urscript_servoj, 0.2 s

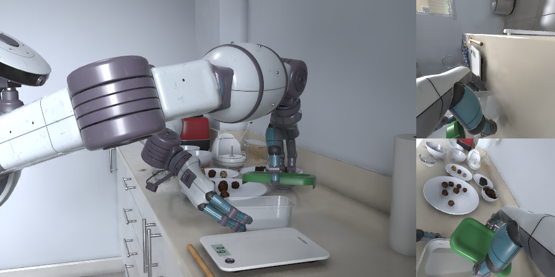R joints -26 128 72 92 115 -63 -18, 799 -235 117, -6 -9 -99, 59 80 -11, 92, tips 22 3 154, 30 115 155, 5 116 155. L joints 146 16 -109 117 -147 44 -161, 687 -241 26, 82 -8 -57, 14 99 6, 74, tips 21 -10 153, 29 -104 154, 6 -105 154. Torso joints 268. Camera 342 -1199 354, 27 95 -14, 96 -28 0
servoj([-0.4490, 2.2403, 1.2511, 1.6070, 2.0124, -1.1078, -0.3067]) # right
rq_move(57) # right
set_thumb([0.022, 0.003, 0.154]) # right
set_index([0.030, 0.115, 0.155]) # right
set_middle([0.005, 0.116, 0.155]) # right
servoj([2.5550, 0.2707, -1.9014, 2.0500, -2.5620, 0.7653, -2.8045]) # left
rq_move(97) # left
set_thumb([0.021, -0.010, 0.153]) # left
set_index([0.029, -0.104, 0.154]) # left
set_middle([0.006, -0.105, 0.154]) # left
set_torso([0.268])

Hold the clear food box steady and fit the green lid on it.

servoj([-0.4736, 2.2273, 1.2824, 1.5959, 2.1024, -1.1873, -0.4888]) # right
rq_move(90) # right
set_thumb([0.022, 0.021, 0.154]) # right
set_index([0.030, 0.105, 0.156]) # right
set_middle([0.006, 0.108, 0.155]) # right
rq_move(130) # left
set_thumb([0.022, -0.021, 0.153]) # left
set_index([0.029, -0.098, 0.154]) # left
set_middle([0.006, -0.103, 0.154]) # left
